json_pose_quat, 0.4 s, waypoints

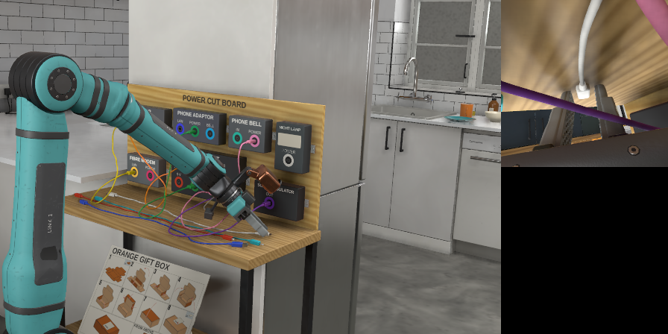R 696 -53 16, 52 -48 -70, 68 73 1, 24. Camera -525 -1259 545, 68 70 -20, 72 -69 4
{"arm": {"position": [0.696, -0.053, 0.016], "rotation": [0.359, 0.341, 0.858, -0.137], "gripper": 0.024}}

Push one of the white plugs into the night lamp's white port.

{"arm": {"position": [0.696, -0.053, 0.019], "gripper": 0.000}}
